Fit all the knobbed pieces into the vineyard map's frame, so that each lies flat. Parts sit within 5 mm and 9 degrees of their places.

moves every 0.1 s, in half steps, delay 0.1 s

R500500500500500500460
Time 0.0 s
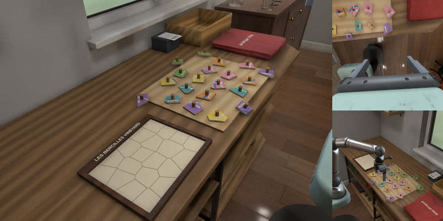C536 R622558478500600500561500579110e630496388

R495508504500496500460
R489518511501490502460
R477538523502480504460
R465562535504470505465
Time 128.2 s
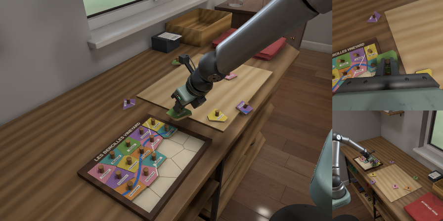C536 R500620412462583541576503565013e581511357

R467500392504484500500
R471506408504484500500
R478514429503484501500
R488524457501490502500
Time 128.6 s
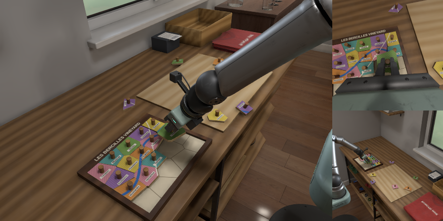C536 R493621390457581539567500574013e583514343

R495530483501494502500
R498528494
R500520500
R502512499
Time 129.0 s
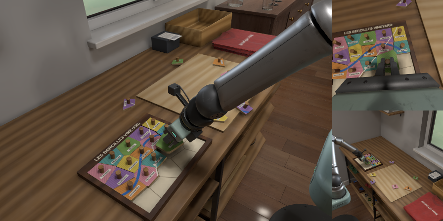C536 R492627386454581537564500577013e581518339

hold
R500500500
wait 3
R500502500499500498500
R500504500
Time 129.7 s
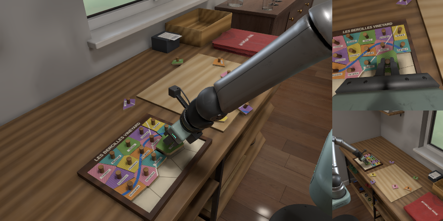C536 R492628386455581537564500577013e580519338

R501508502
R500512500
R499512498
R497510499
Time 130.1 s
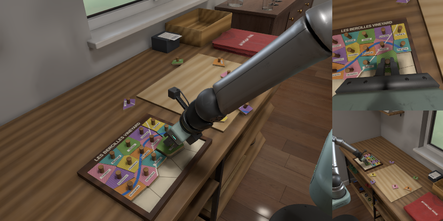C536 R492630386455581537564500577013e579519339

R497508499
hold
R500502500
hold
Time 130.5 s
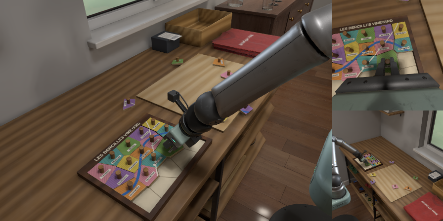C536 R492631386455581537564500577013e578520338

hold
R500502500500498500515
hold
R500500500
hold
R500492500499500498500
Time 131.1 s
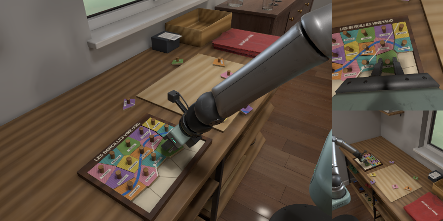C536 R492632386455581537563500577028e577520338

R500480500
R505468502499494494500
R513462505496486486500
R533468521494482481500
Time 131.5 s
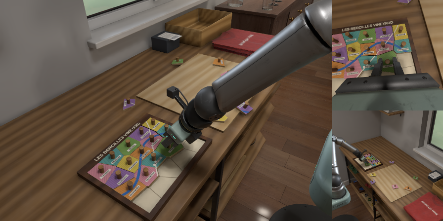C536 R492628386456583536562499579028e580517341

R560484538493478479500
R583498552495476478500
R598500562496476476500
R606502566498476475500
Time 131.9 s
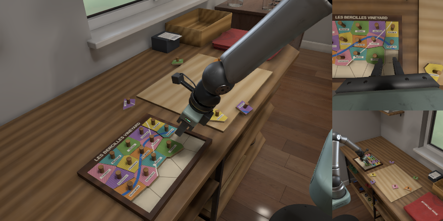C536 R505624393465590526548494588028e587507361

R607502567498476475500
R606502566500476474500
R609502567501478476500
R609502567502476475500
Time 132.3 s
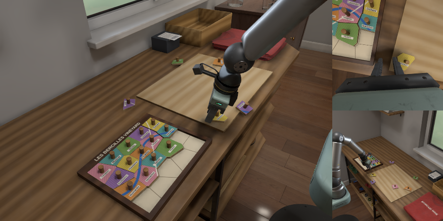C536 R528624408478596520529487595028e599501376

R607502567504476474500
R602504565505476476500
R598502561507476475500
R580504551508480477500
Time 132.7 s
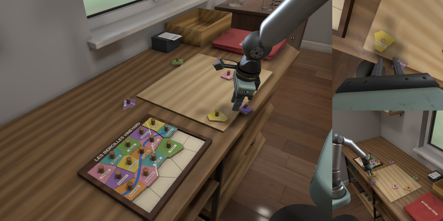C536 R552624422492598519508482598028e607498381

R554510534506484482500
R528514519504488490500
R510512509504494494500
R501508502
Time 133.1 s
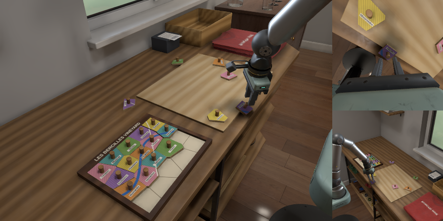C536 R565626430502597523493477597028e609498383

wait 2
R500500500
hold
R498504501
R496512502
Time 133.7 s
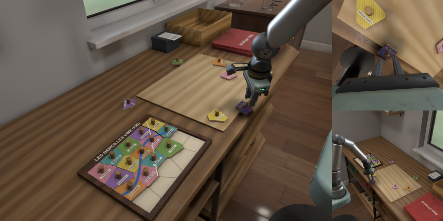C536 R565627431503597524492477597028e607499383

R495520504
R493522505
R493518505
R496512502
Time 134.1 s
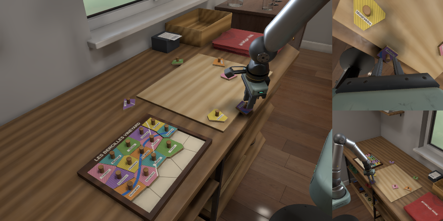C536 R564631431503597524492477597028e603500385

R498508501
hold
hold
R500498500498500501472
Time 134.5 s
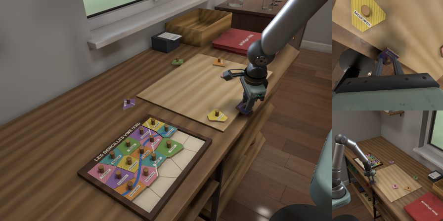C536 R563633432503597524492477597028e601501385

hold
hold
R500502500
hold
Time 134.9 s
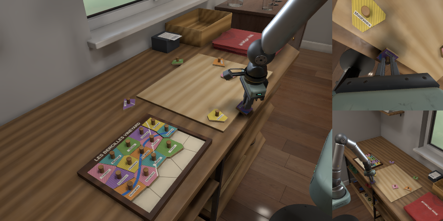C536 R563633432502597523492477597013e601501386

hold
R500486500
R500470500499506498500
R497458499499520498500
R491454495498536496500
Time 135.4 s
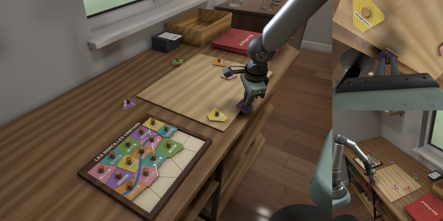C536 R563630432503597523494478597013e604500385

R482464488496552495500
R468478481494560496500e466510491
R456492473492564497500e451516493
R450498469492564497500
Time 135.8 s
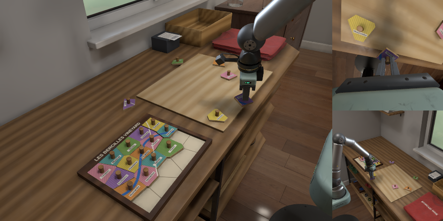C536 R558621428515598515534481592013e600501382

R448500470493566499500
R447500468493564499500
R447500468491564499500
R445500469492566501500
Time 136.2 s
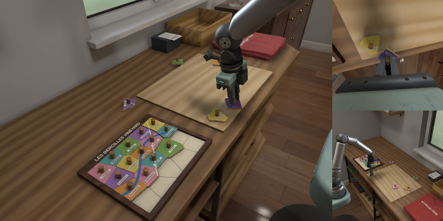C536 R548621422520598503570483570013e592504382

R446500471493566503500
R448500470493564503500
R448500470493564505500
R445500469493564505500
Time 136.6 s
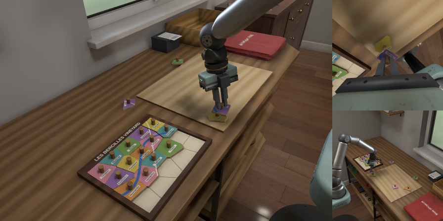C536 R536621416517598487595487528013e585508382

R445500469493564505500
R445500469496564506500
R445498469497566508500
R446498471497566508500
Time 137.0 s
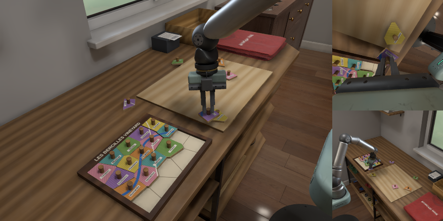C536 R524621409504597478597491479013e581510381

R447500473497564508500
R446500471499564507500
R446500471501566508500
R447500473501566508500
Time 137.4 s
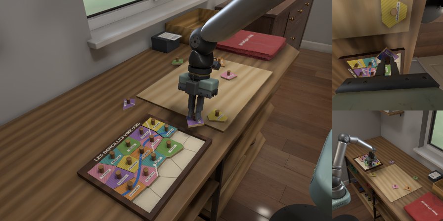C536 R512621402488597478576495435013e581510377

R455504476501562508500
R466512482501558508500
R480522489501542506500
R492530497501524502500
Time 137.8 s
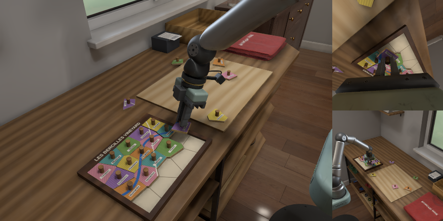C536 R502622397474596489537499407013e580511369

R498528501500512500500
R500520500
R500510500
R500504500
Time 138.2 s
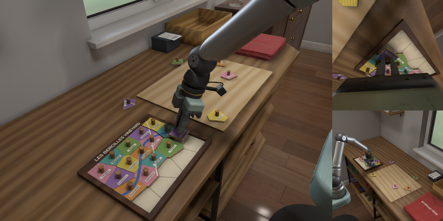C536 R501628396472596492526500403013e577513368

hold
R500500500
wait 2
R500502500502502499500
R500504500501506497500
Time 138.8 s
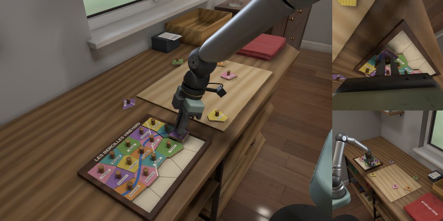C536 R501629396472596493526500403013e577513368

R500510500
R500512500
R499512503e491506495
R497510503
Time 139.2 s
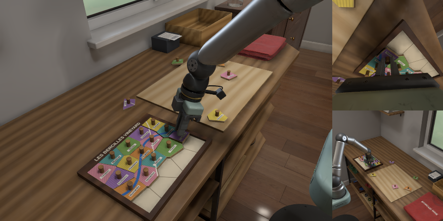C536 R501631397473596493524500403013e576514367

R498508501
R501506502
hold
hold
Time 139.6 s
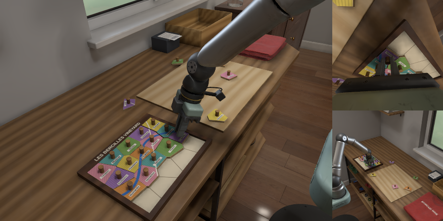C536 R500632397472596493524500403013e574515367

R500502500500500500515
hold
hold
hold
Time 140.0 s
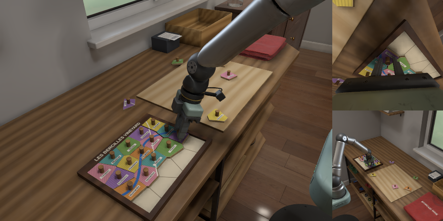C536 R500632397472596493524500403028e574515367

R500498500
R500486500500502500500
R499472503
R500464511501508502500
R502462525500512504500
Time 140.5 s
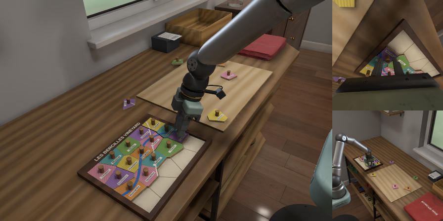C536 R500629397472596493523500403028e576514366

R501476554498516505500
R501492584498518505500
R502500606500518504500
R503498618501518506500
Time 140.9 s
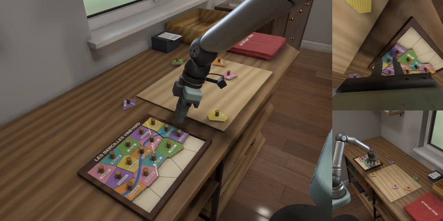C536 R500624409468595496511500401028e577512370

R503500625501518506500
R503500625501518506500
R503500625501518506500
R503500625501518506500
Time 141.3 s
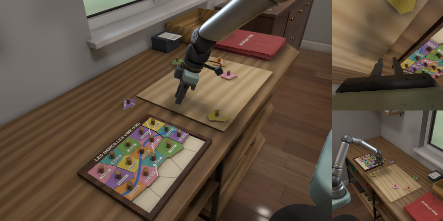C536 R501624436464593501498500400028e573516382

R503500625501518506500
R502498623501520506500
R502498623502520506500
R503500625502518506500
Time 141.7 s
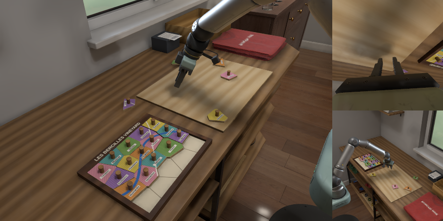C536 R502624463460592506483499401028e569523396

R503500625502518506500
R503500625502518506500
R502500623503518507500
R503500625503520507500e493564570
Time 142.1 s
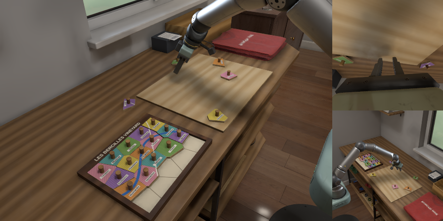C536 R502624491458590513470500405028e566534410

R503498625502518506500e498572571
R502500623502518506500e505580578
R503500618503520507500
R501500604503518507500
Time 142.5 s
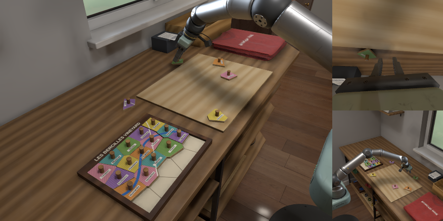C536 R503623519457588520457500410028e566550427

R501506578504514505500
R501514548504512505500
R498514520
R499512507
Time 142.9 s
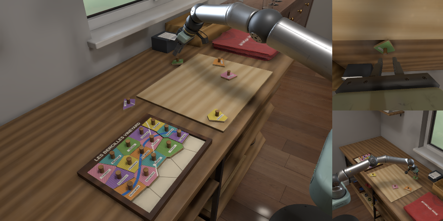C536 R504625536457586527447499415028e570565440

R498508501
hold
hold
hold
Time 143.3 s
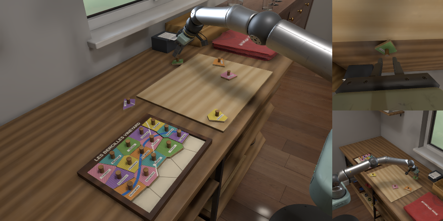C536 R504627537456585528446500416028e570566440

R502508499
R504518498499502498500
R503522497
R503522497
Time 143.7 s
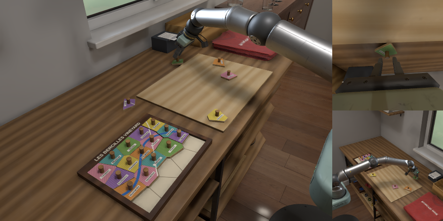C536 R504629536457586528445500416028e570566440

R504518498
R503512501
hold
hold
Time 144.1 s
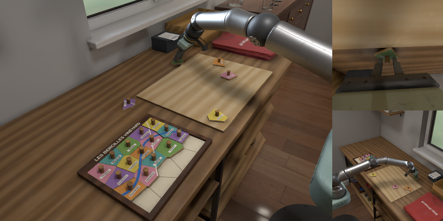C536 R505633536457586528445500416028e569567440

R500500500500500500471
hold
hold
hold
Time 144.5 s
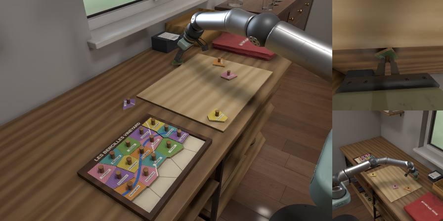C536 R505633536457586528445500416013e569567440

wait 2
R500484500500498500500
R499466498501496502500
R499452492503486501500
R498448481503474503500
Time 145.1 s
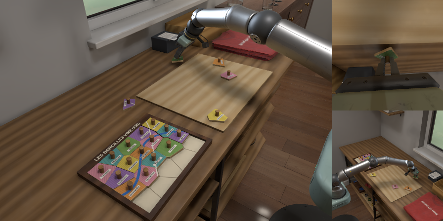C536 R504628536456585527448500415013e570565440

R496458456502464506500
R493476427501458506500
R490490400501454506500e502428458
R491496387501454506500
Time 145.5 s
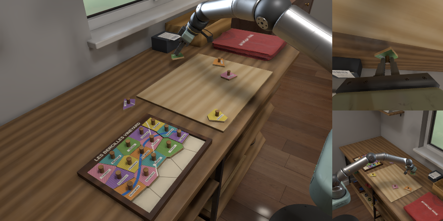C536 R503621524446583515474500404013e572553436

R490500380501454506500
R491500382501454506500
R490502385499454507500
R490504391498454505500
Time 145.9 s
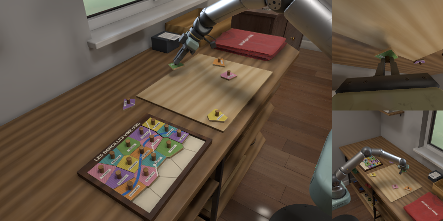C536 R501620498440580496508501400013e574538427

R494516415498456505500
R497526442498460505500
R500536474497472503500
R499538492499484503500
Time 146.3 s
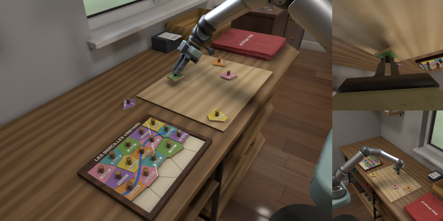C536 R500624481441577476538501408013e575536426

R500532500
R500522500
R500514500500500500500
R501512502
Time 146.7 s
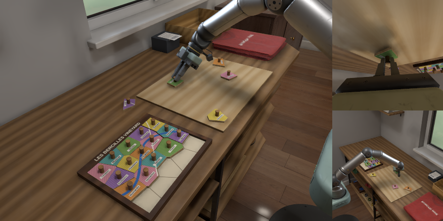C536 R500630481441577473542501409013e574540429

hold
R500502500
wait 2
R500502500500500500515
hold
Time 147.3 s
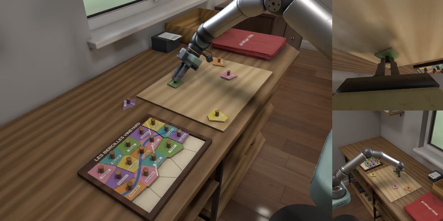C536 R500632481441576473543500409013e574541429

hold
hold
R500498500501500497500
R499496498503500492500
R499496498506500484500
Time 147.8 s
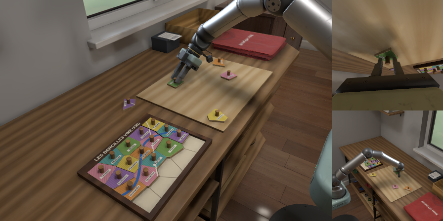C536 R500632481442577473542500409028e574541429

R500498500510502478500
R500500500512504473500
R500500500512504471500
R500502500512504471500
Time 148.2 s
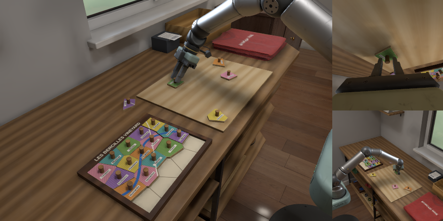C536 R500631481457588480541500409028e567541422

R503502501513504470500
R503502501513504470500e463520464
R501504502513504470500
R500506500512504471500
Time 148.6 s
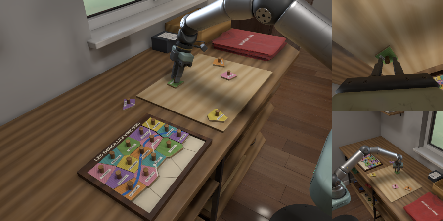C536 R500631481475596489538500408028e562543416

R502506499512504471500
R503506501511502476500
R503504501507502482500
R503504501504502490500
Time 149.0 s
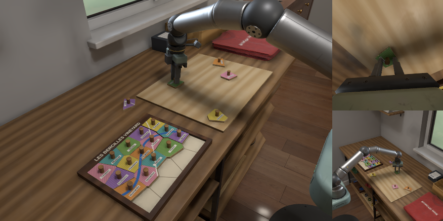C536 R500633481495600498536500407028e555550412

hold
hold
R500500500500500500471
hold
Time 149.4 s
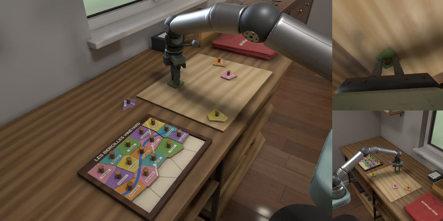C536 R501633481500600500535500406028e554552411

hold
hold
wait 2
R500486500498498501500
R499470498498494501500
